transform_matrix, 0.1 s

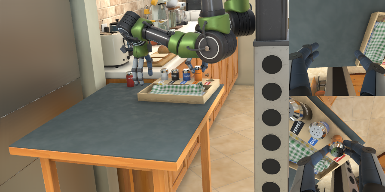R 247 -358 90, -1 0 -100, -71 -70 1, 30, tips 0 -24 145, 12 23 146, -12 22 146. L 360 49 162, 0 -8 -100, -6 -99 8, 92, tips 0 55 146, 12 -53 147, -12 -54 147. Base. Camera -188 1393 525, 37 -88 -29, -93 -36 -9
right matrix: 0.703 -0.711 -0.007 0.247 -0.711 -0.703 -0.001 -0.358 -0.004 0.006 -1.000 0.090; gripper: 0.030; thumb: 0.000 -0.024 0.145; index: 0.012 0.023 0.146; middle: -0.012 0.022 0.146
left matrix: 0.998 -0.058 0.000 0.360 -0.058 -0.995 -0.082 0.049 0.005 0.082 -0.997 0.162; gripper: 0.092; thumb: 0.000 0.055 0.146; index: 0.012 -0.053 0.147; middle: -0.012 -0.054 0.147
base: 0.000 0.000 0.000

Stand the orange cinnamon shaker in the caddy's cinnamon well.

right matrix: 0.703 -0.711 -0.007 0.247 -0.711 -0.703 -0.002 -0.358 -0.004 0.006 -1.000 0.080; gripper: 0.015; thumb: 0.000 -0.013 0.141; index: 0.012 0.012 0.143; middle: -0.012 0.013 0.144
left matrix: 0.998 -0.058 0.000 0.360 -0.058 -0.995 -0.082 0.049 0.005 0.081 -0.997 0.162; index: 0.012 -0.054 0.147
